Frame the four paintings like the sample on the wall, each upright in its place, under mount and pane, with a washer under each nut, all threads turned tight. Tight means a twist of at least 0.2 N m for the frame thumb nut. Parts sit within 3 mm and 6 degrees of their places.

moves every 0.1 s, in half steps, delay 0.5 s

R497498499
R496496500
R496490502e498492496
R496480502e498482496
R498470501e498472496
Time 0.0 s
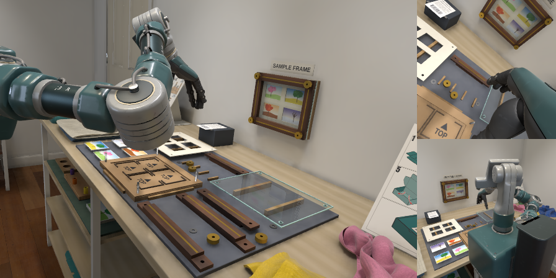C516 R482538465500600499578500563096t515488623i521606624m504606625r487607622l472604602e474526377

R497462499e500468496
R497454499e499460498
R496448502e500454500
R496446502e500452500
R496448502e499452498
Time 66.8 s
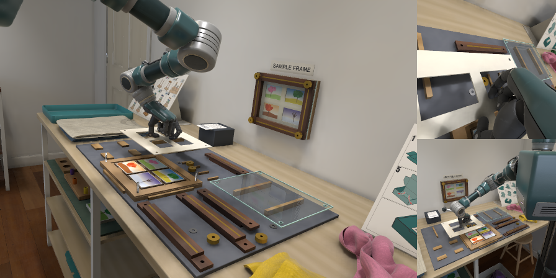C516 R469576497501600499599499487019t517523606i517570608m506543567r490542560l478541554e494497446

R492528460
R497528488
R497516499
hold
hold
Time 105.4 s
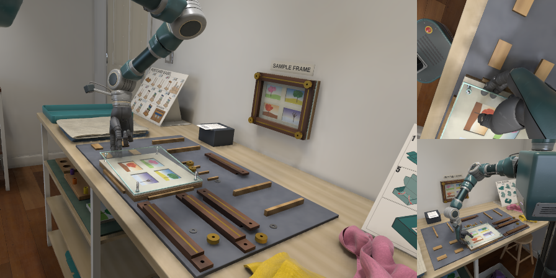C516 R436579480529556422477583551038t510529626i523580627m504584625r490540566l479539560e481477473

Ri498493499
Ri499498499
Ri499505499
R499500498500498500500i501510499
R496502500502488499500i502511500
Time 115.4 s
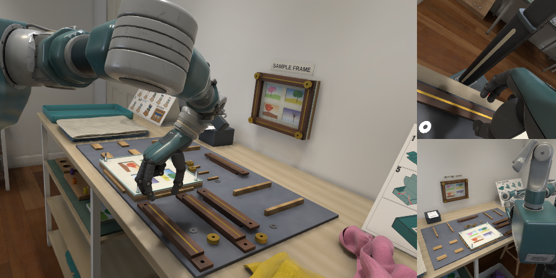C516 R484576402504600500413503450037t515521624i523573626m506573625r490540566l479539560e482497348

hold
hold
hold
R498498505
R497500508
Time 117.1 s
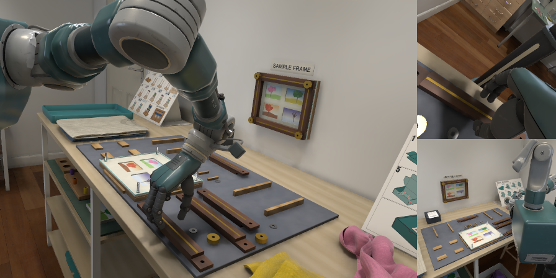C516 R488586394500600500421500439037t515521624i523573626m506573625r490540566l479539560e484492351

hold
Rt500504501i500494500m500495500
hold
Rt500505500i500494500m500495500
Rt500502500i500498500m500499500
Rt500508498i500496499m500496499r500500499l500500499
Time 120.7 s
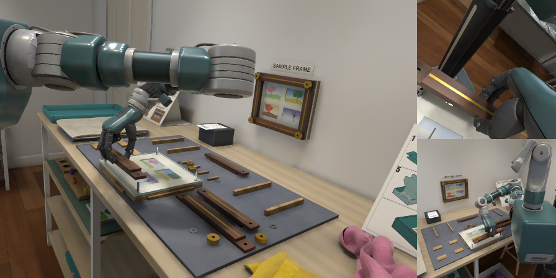C516 R445574448501600499421500439025t515526624i524566625m507567625r490543556l478542551e511508404

hold
Rt501515496
R498500496t501513497i499492498m500494498
Rt501511498i499493498m500495498
Rt501510498i499494498m500496498
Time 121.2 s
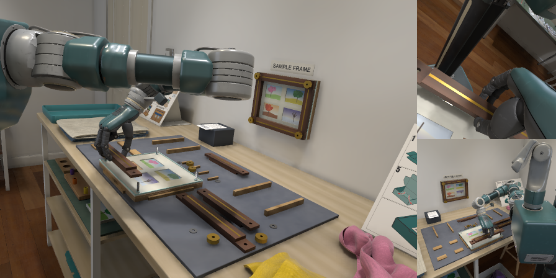C516 R443574451500600500421500439025t516526624i524566626m506566625r490543556l478542551e511510410

Rt501509498
Rt501509498i499495499m500497499
Rl501499502
hold
Rl501499502
Rl501498501
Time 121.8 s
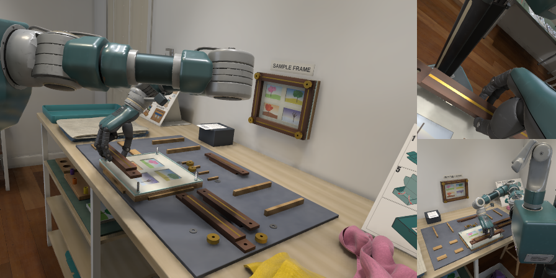C516 R443574450500600500421500439025t515525625i524566626m506566625r490543556l478542551e511510410

hold
Rl501498501
hold
hold
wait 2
R508504503502498504500
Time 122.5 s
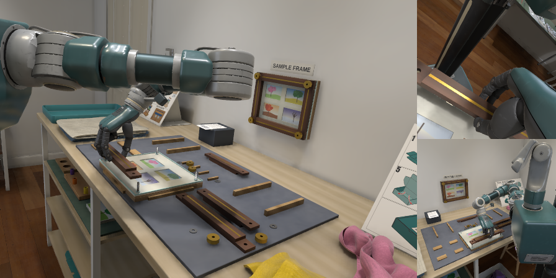C516 R443574450500600500421500439026t515525625i524566626m506567625r490543556l479538554e511510410

R517508508501498506500
R517512508
R508510503501500502500
R501506502
hold
R497500499
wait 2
R499502498
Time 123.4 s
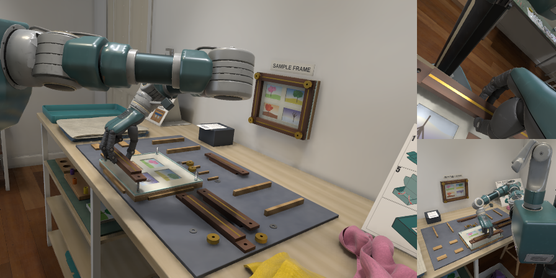C516 R446577452497600500421498439026t515525625i524566626m506567625r490543556l479538554e511509409

R499504498
R497504499
R496502497
R496502497501502502500
hold
R496500497500502500500
R496500497499502498500
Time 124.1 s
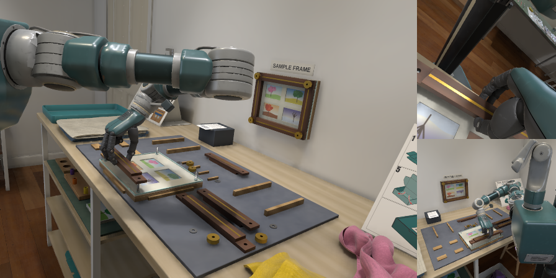C516 R446577452497600501421498439026t515525625i524566626m506567625r490543556l479538554e511510409

R497502499
R498502501499502498500
R498504501
R498504501496500497500
R498504501
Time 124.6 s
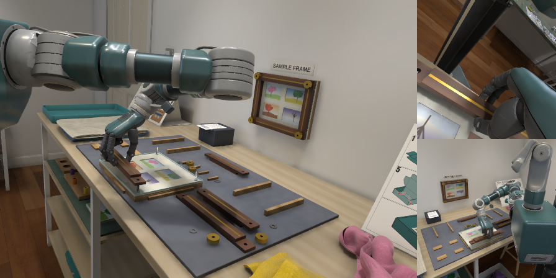C516 R445578452496600501420498439026t515525625i524566626m506567625r490543556l479538554e511509408

R497502499497498499500
hold
R495500498499498498500
R495500498499498498500
hold
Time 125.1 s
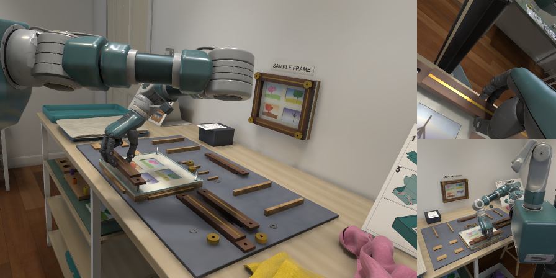C516 R445579452498600499420498440026t515525625i524566626m506567625r490543556l479538554e511510410

R496500497
R496502495
R496506495
R496510497
R496512497
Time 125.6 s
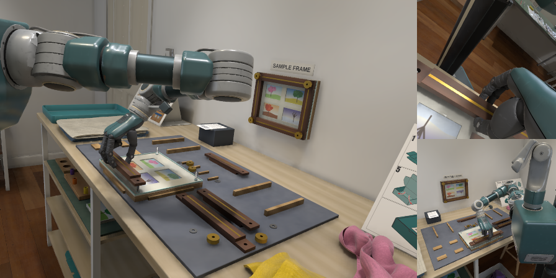C516 R445580452499600498421498439026t516525625i524566626m506567625r490543556l479538554e511511412

R496512497500502500500l500500501
R496510497
R496510497
R496512497
R496512497
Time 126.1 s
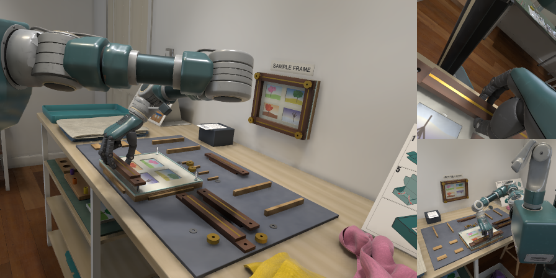C516 R445581452499600498421498439026t516525625i524565626m506566625r490543556l479538554e511511412

hold
R496502497
hold
hold
Rt501507498i500497499m500498499
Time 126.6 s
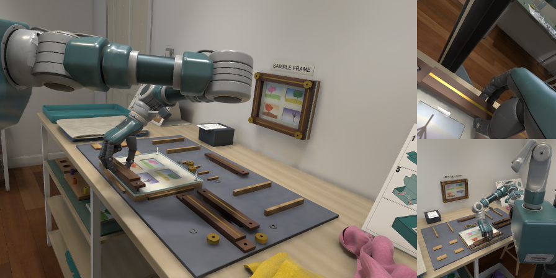C516 R445584452499600498420498440026t516525625i524565626m506566625r490543556l479538554e511511413

Rt500502500i500499500m500499500
R496500497t500499500i500501500m500501500
Rt500499500i500502500m500502500
Rt500499500i500503500m500503500
Rt500499500i500503500m500503500
Rt500495500i500508500m500506500r500499502l500500501
Ri500506500l500500502
Rt500498500r500498506
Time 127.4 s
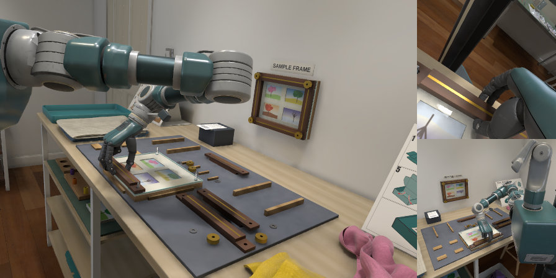C516 R445585452499600498420498440029t515522625i524566626m506566625r490543556l479538554e511511413

Rt500501500m500502501r500499504l501500502
hold
Rr500500502l501500502
R499496498
R499480498r500500502
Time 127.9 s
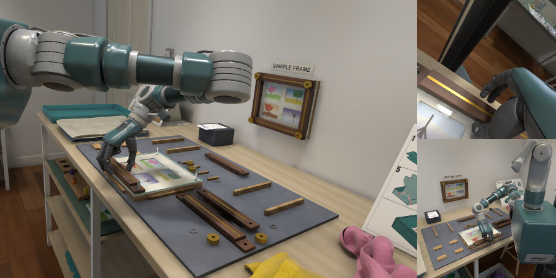C516 R445585451499600498420498440041t515518625i524574626m506573625r490542558l478538556e511511413

R497464499r500500502l500501501
R497458499r500500502
R498462496
R499476498r500499501
hold
R497500499
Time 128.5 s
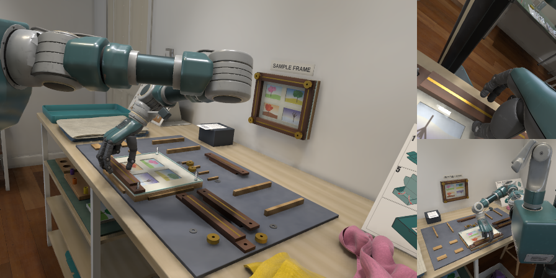C516 R445582451499600498420498440040t515519625i524574626m506575626r490541564l479538558e511511412

hold
hold
hold
B504503500
B513508501
B522514502
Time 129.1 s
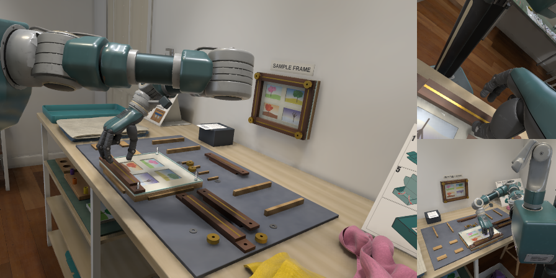C516 R445576451499600498420498440040t515519625i524574626m506575626r490540566l479539559e511510410

B524514503
B515509502
hold
hold
hold
hold
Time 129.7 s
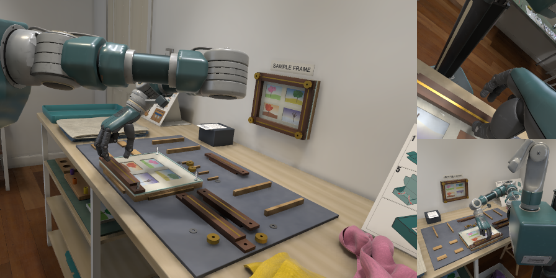C516 R441576457499600498420498439040t515519625i524574626m506575626r490540566l479539559e508510415

hold
hold
hold
hold
Rt500498500i500502500m500502500
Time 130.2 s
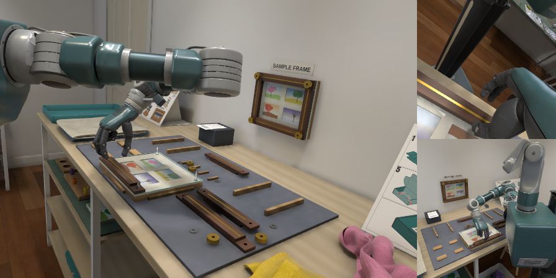C516 R440576459499600498421498439040t515519625i524574626m506575626r490540566l479539559e506510418

Rt500492500i500508500m500508500
Rt500487500i500513500m500513500
Rt500484500i500516500m500516500
Rt500483500i500517500m500517500
Rt500483499i500517499m500517500
Rt500487498i500513498m500513499
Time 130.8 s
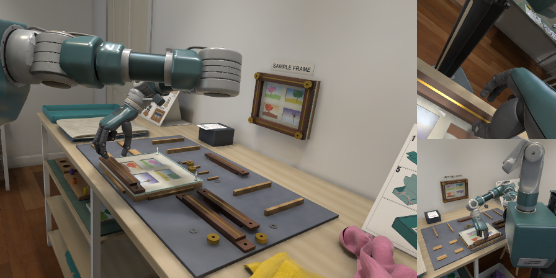C516 R439576460499600498421498439041t515519625i524575626m506575626r490540566l479539559e506510419

hold
hold
R514500487t500502501i500497501m500498500
R535500475t500509501i500492501m500492500
R561500456t500512501i500489500m500488500
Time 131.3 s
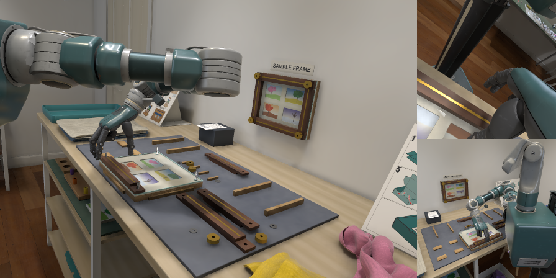C516 R439576460499600498421498439089t515495625i524600626m506599626r490540566l479539559e506510419

R580498444502500499500t500512500i500492499m500488500
R588498438t500508500i500496498m500488500
R592500437i500494499m500488500
R592500437t500503498i500489500m500488500e469468411
R593500438501500497500t500509500i500488500m500488500
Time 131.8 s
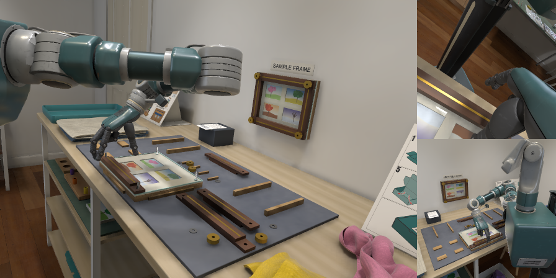C516 R442576457499600498421498439095t515491624i524600626m506603625r490540566l479539559e506508414

R591500439t500512500i500488500m500495500
R592500437t500512500i500495500m500495500
R592500437t500509500i500495500m500497500
R591500439502500499500t500508499i500495499m500493499
R592502441t500499500i500498500m500499500
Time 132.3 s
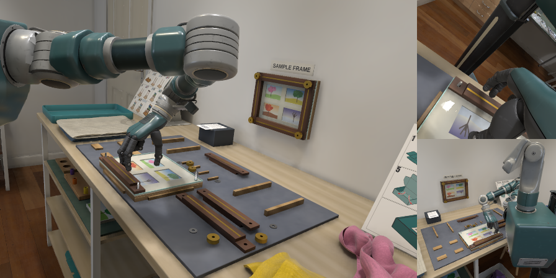C516 R465576442499600499421498439065t515504624i524586625m506583625r490540566l479539559e500497390

R592502441t500504500i500498500m500498500e485496478
R589502440t500500501i500501501m500502501e491502486
R583506445e497504493
R554520465i500501500e505510502
R523532487e511514510
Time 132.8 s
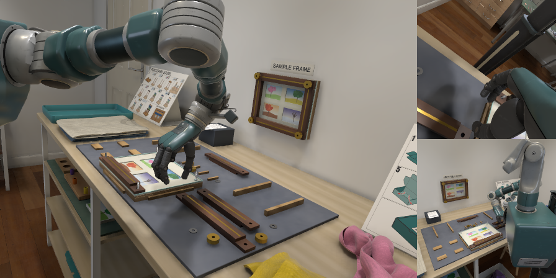C516 R489576426499600500420499439038t515520624i524573625m506573625r490540566l479539559e491491376

R503524501
R497510504499500498500
hold
hold
R498498501
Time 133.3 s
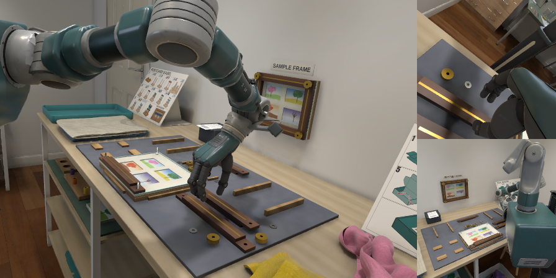C516 R510578411499600500420499440037t515521625i524573626m506573626r490540566l479539559e489491372

hold
hold
R499498503
hold
hold
hold
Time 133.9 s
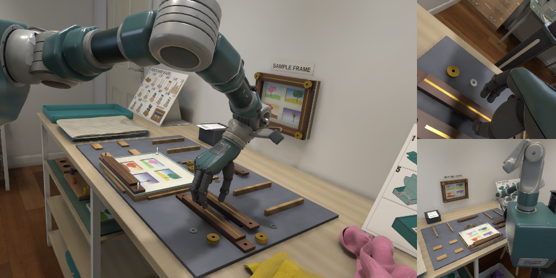C516 R510581411500600500420500439037t515521625i524573625m506573626r490540566l479539559e490492373

R496512497
R495524494
R495532494499500498500
R497532495
R496530497
R497524499
R498512501
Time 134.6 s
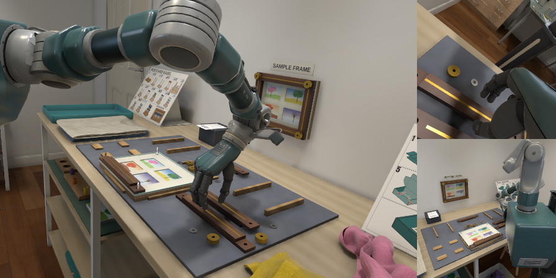C516 R510583411500600500420500439037t515521625i524573625m506573626r490540566l479539559e490493373

hold
hold
Rt500505500i500497500m500496500
Rt500507500i500495500m500494500
Ri500495500m500494500
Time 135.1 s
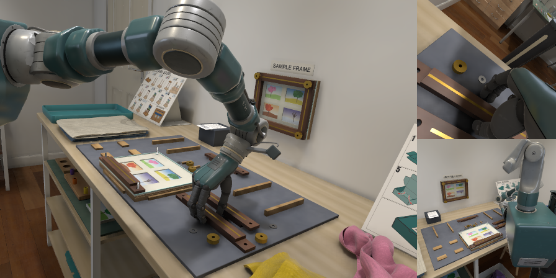C516 R510590410500600500421500439037t515521625i524573625m506573626r490540566l479539559e492495374

Rt500501500i500495500m500496500
Rt500507498i500498499m500497498
Rt501515495i499496498m500494497r500500498l500501498
Rt501519494i499495498m500493497r500500497l501500497
Rt501518494i499492498m499491497r500500497l501500497
R498496501t501519494i499490498m499490496r500500497l501500497
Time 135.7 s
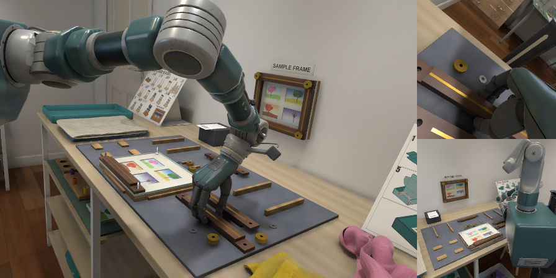C516 R510590410500600500420500439028t515526625i524569625m506568626r490540566l479539559e492495375

R498478501r500500497
R496456502r500500497l500500498
R494434505r500500497l500500498
R488422517l500501498
R476438547
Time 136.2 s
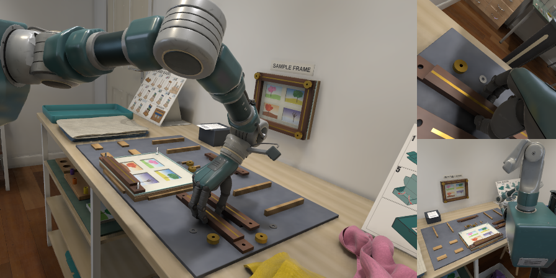C516 R510590410500600500420500439025t516529624i523569625m506568625r490540563l479539556e492495375

R462466578r499501498l500501499
R452488600
R450496605
R448500604r500502499l500501499
R449500602e538536566
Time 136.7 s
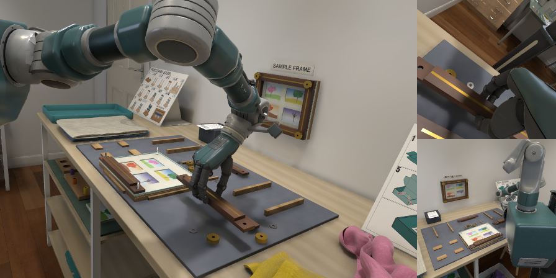C516 R509576412501600500420500439025t516528624i523568625m506568625r491540558l479540553e489490372

R449498602
R449498602
R449498602
R449498602
R451498601
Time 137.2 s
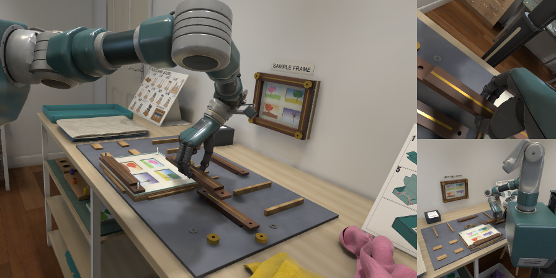C516 R497574437501600499420500439025t516528624i523568625m506568625r490542557l478541551e496493383

R452498594
R462498573
R473498550
R487498524
hold
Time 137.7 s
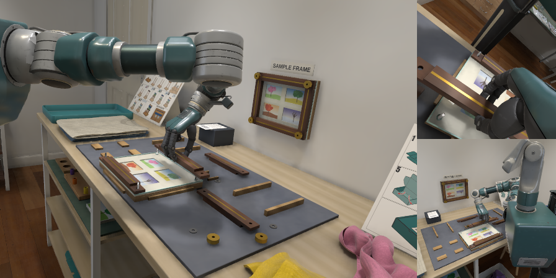C516 R485574463501600499420500439025t516528624i523568625m506568625r490542556l478541551e504502403

hold
hold
R497498499501498502500
Rt500518494r500501499l501499502
R496498497500500500500
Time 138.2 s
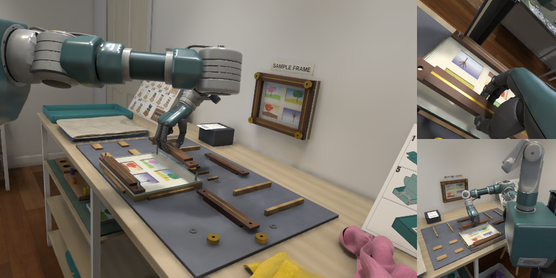C516 R478574478501600499420500439025t516528624i523568625m506568625r490542556l478541551e506509419

R498500496l501499502
Rl501498501
R499498498
Rl501498501
hold
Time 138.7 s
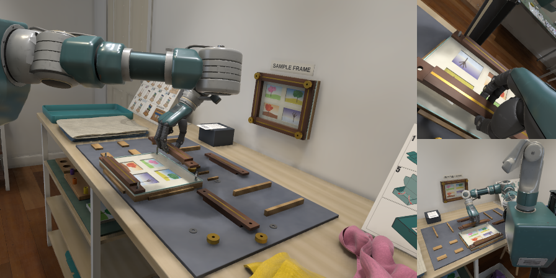C516 R478574478500600500421500439025t515528624i523568625m506568625r490543556l479541552e506509419

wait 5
R498500496
R497500495
hold
hold
hold
R509502505500502504500
R518508509501502506500
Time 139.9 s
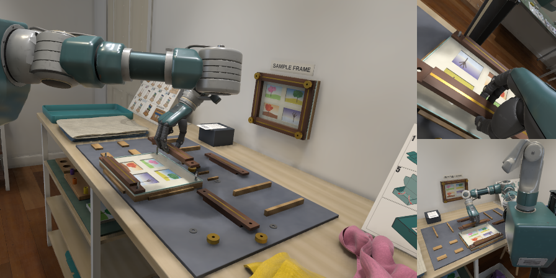C516 R478574478500600500421500439025t515528624i523568625m506568625r490543556l479538554e506509419

R518512509501502506500
R511512504
hold
R499500498500500500500
hold
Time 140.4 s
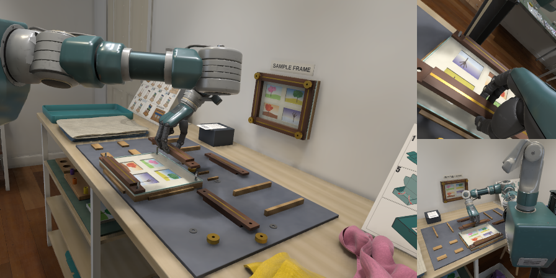C516 R479575478498600500420498440025t515528624i523568625m506568625r490543556l479538554e506509419

hold
hold
R497500499
R499504498
R499504498
R499502498
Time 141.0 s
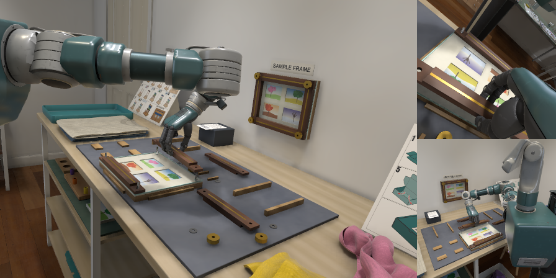C516 R482577479496600500420497440025t515528624i523568625m506568625r490543556l479538554e506510420

R499500498501498502500
R500500500
R500500500500498500500
hold
R496502497499498498500
hold
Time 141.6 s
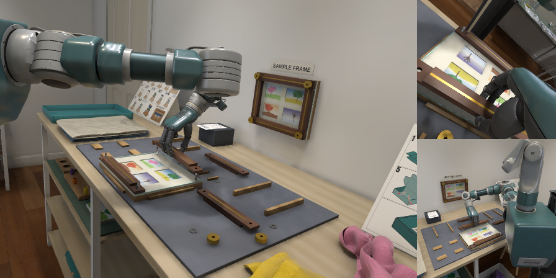C516 R482578479496600500420497440025t515528624i523568625m506568625r490543556l479538554e506510421

R495504498498498496500
R495504498498500496500
hold
R499500498497502499500
R500500500
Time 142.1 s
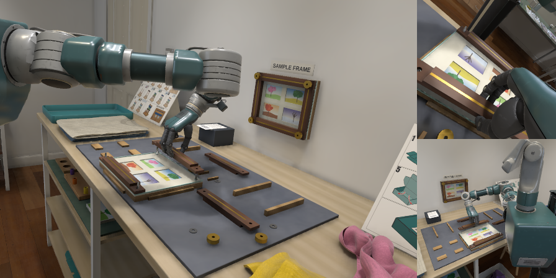C516 R482578479496600499421496439025t515528624i523568625m506568625r490543556l479538554e506510421

R500500500499502498500
R500500500500502500500
R500500500500502500500
hold
R500502500
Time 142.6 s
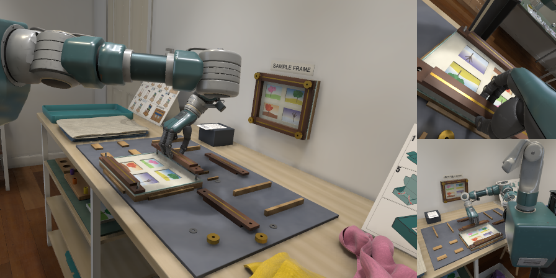C516 R482579479498600497421497439025t515528624i523568625m506568625r490543556l479538554e506511422

R500506500
R500510500
R499498498
hold
hold
R497500499
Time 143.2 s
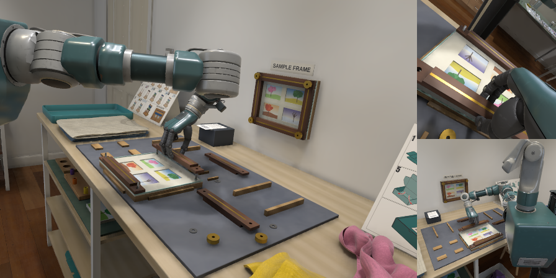C516 R482580480498600497420496440024t514528624i523568625m506568625r490543556l479538554e506511423

hold
hold
hold
R497502499
R497506499502498499500
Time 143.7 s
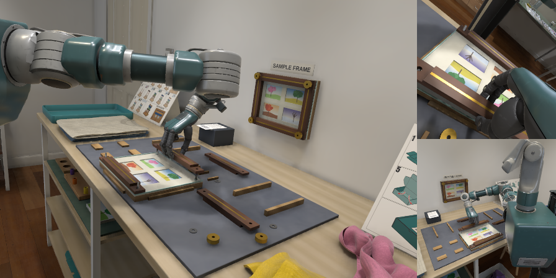C516 R482580480498600497420496440025t514528624i523568625m506568625r490543556l479538554e506511423

R496510497504498498500
R497510499504500498500
hold
R499506503
R499508503
R498512501
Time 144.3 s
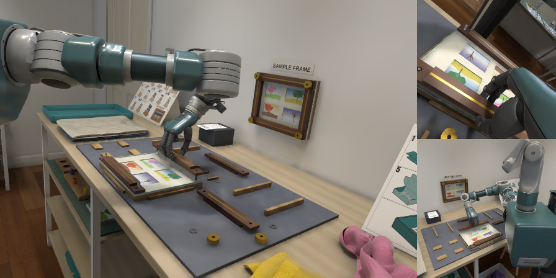C516 R482581480498600498420497439025t515528624i523568625m506568625r490543556l479538554e506511423

R498514501
R498514501
R497512499
R497510499
R500500500
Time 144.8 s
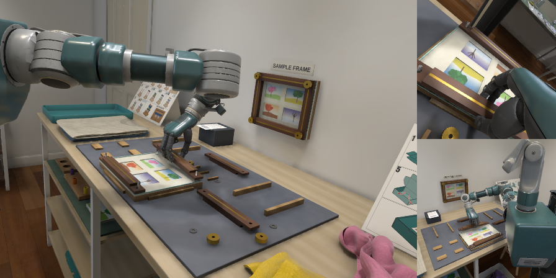C516 R482582480498600499420498440025t515528624i523568625m506568624r490543556l479538554e506511423

R498498501
hold
R497500499
hold
hold
